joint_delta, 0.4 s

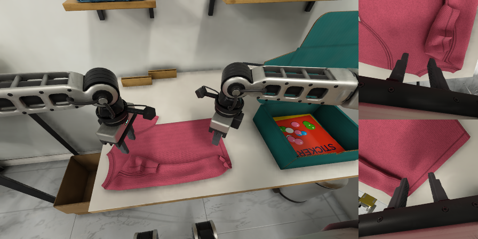R joints 75 49 -89 117 -103 85 15, 371 -172 836, -2 0 -100, 81 -59 -2, 39. L joints 84 36 -99 113 -99 81 -32, 379 109 844, -1 0 -100, -94 34 1, 39. Torso joints 378. Base. Head -8 50. Camera 116 -11 1246, 64 -9 -77, -14 -99 0

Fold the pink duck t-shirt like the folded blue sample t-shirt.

R502455512386501493482503 L493415515297527494322505 B500500500
